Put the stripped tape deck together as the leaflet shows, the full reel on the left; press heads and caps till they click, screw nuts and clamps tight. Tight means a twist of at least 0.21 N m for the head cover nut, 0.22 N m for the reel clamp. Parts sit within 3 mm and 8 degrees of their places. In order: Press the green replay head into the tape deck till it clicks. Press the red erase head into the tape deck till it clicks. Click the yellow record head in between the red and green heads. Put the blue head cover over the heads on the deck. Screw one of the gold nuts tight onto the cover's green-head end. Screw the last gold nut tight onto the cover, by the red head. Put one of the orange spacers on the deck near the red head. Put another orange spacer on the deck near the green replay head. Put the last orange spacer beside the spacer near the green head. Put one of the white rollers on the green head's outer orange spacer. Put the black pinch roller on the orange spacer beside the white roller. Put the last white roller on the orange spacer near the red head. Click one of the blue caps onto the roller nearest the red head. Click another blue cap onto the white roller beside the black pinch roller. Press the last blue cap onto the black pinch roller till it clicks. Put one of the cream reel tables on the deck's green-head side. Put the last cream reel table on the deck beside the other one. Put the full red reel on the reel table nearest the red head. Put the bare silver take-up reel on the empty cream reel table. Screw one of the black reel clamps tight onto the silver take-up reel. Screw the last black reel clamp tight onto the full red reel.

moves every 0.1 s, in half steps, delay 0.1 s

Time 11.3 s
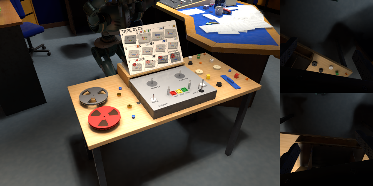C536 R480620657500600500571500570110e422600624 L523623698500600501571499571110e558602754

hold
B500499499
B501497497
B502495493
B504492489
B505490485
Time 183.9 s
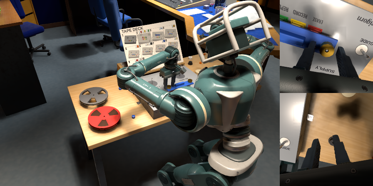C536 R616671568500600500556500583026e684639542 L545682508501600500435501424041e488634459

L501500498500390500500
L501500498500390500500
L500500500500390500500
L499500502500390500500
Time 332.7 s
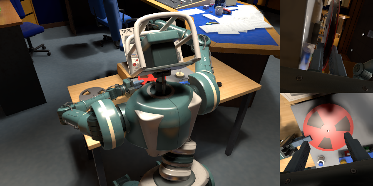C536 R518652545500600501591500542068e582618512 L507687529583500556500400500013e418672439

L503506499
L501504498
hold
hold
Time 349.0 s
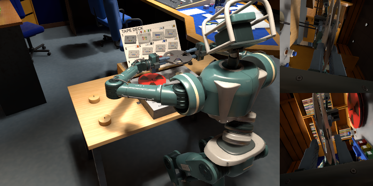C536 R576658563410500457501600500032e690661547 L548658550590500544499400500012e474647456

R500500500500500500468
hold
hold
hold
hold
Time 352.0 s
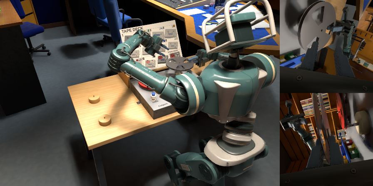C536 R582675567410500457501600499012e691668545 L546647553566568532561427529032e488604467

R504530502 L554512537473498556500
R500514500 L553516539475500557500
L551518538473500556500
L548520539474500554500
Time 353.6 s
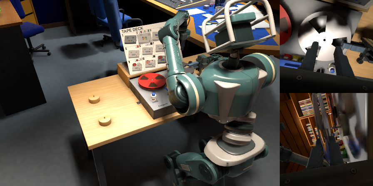C536 R583683567410501457501600500012e691669544 L565653568501600500590500543032e538599498

R500514500
R500514500
hold
hold
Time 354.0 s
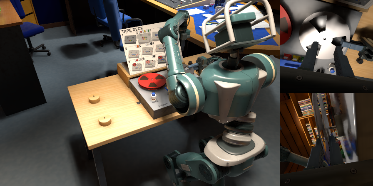C536 R583685567410501457501600500012e690670544 L565653568501600500590500543032e538599498

R500500500
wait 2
R500504500
R498510499
R498514499
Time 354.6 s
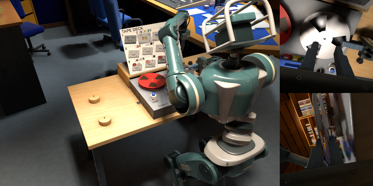C536 R583686567410501457501600500012e690671544 L565653568501600500590500543032e538599498

R500512500
R502508501
hold
hold
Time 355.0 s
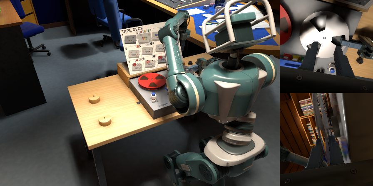C536 R583687567410499457499600499012e689672544 L565653568501600500590500543032e538599498

R501506503
R502506505
hold
R498506504
R497500501
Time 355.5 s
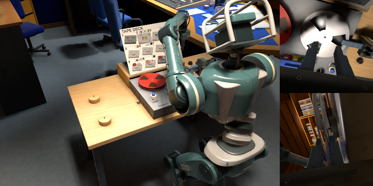C536 R583688567410501457501600500012e689672544 L565653568501600500590500543032e538599498

R496500498
R499500497
R500498496
R502498496
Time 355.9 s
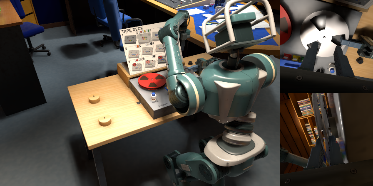C536 R583688567410501457501600500012e689671544 L565653568501600500590500543032e538599498

R503498497
R504500500
R504500502
R503500503
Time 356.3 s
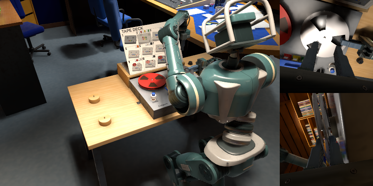C536 R583688567409501458501600500012e690671543 L565653568501600500590500543032e538599498

hold
R501500503
R500500500
hold
hold
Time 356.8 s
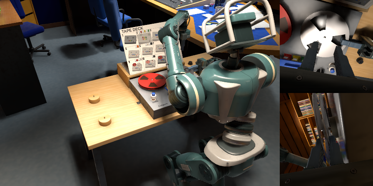C536 R583688567410501457501600500012e689671544 L565653568501600500590500543032e538599498

R500508500
R500514500
hold
R500504500
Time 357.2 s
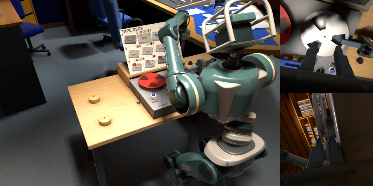C536 R583690567410501457501600500012e689672544 L565653568501600500590500543032e538599498

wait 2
R500500500500500500515
R500498500500500500507 L500500500
R500498500
R502504501
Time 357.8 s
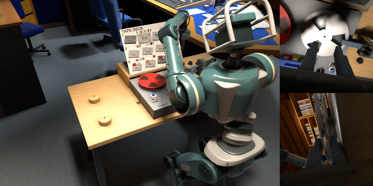C536 R583689567410501457501600500018e689672544 L565653568501600500590500543032e538599498

R515502507
R531502514
R547502523
R552496525
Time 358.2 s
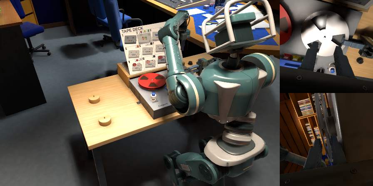C536 R587689569410500457500600500019e691671543 L565653568501600500590500543032e538599498

R546476525
R531454514501498498500
R528448506505498489500
R532454501511500476500
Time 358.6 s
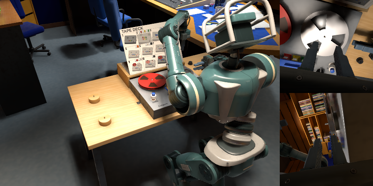C536 R595683573410502457502600500019e696666542 L565653568501600500590500543032e538599498

R538470499517500462500
R539486496524500451500
R542494495526500446500
R545494496526500446500
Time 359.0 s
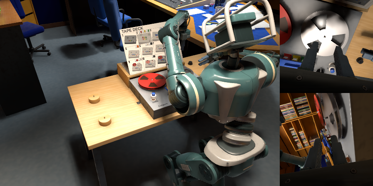C536 R603678572415534460531594514019e703654540 L565653568501600500590500543032e538599498

R547494497526500446500
R547494497525500443500
R549494498525500443500
R551490499526500446500e498468505
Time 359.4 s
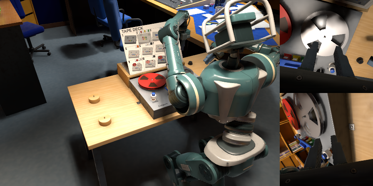C536 R613676572437572470565570530019e705646539 L565653568501600500590500543032e538599498

R551490499526500446500
R552488497525500443500
R552488497524498445500
R549486498524498447500
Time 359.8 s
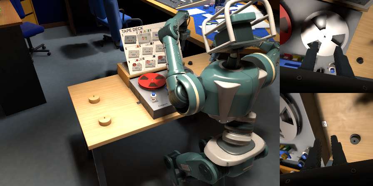C536 R624674571471595487586532540019e702641541 L565653568501600500590500543032e538599498

R542488499520500456500
R529490500515500467500
R515494500508500482500
R504498500
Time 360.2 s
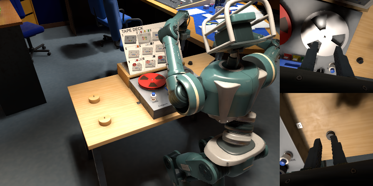C536 R632671571499600500591501542019e699639544 L565653568501600500590500543032e538599498

hold
hold
hold
R502490496500498500533 L488500488500498500500
R501482494500494500500 L472500474500494500500
